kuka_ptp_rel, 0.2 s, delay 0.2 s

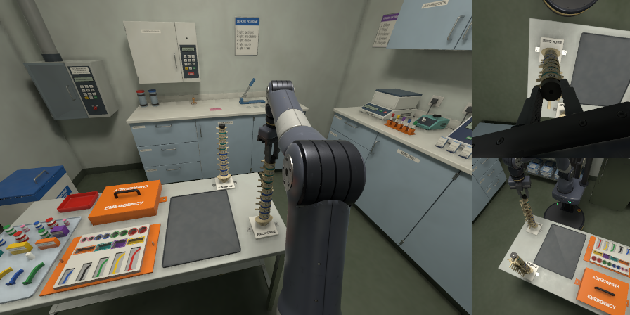R joints 13 31 47 0 102 144, 543 -111 395, 0 0 -100, -39 92 0, 30. Torso joints 433. Base. Head -12 32. Camera 29 134 740, 83 -18 -53, -21 -98 0

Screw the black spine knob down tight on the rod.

PTP_REL {A1 0.00, A2 0.00, A3 0.00, A4 0.01, A5 0.00, A6 0.69}
GRIP(21.0)
